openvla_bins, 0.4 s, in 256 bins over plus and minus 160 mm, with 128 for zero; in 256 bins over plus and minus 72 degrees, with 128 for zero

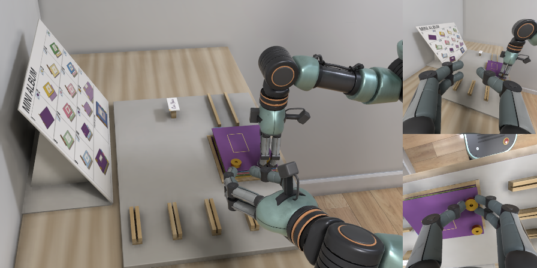R 148 54 1115, -3 80 59, 3 59 -80, 14, tips 0 -15 145, 12 17 146, -12 15 146. L 71 68 776, -46 -36 81, 89 -25 39, 23, tips 0 21 145, 12 -20 146, -12 -19 146. Base. Camera 1554, 3 -81 -59

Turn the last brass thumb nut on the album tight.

128 128 128 125 198 180 1 128 128 128 128 128 128 128 128 128 128 128 128 128 128 128 47 128 128 128 128 128 128 128 128 128 128 128 128
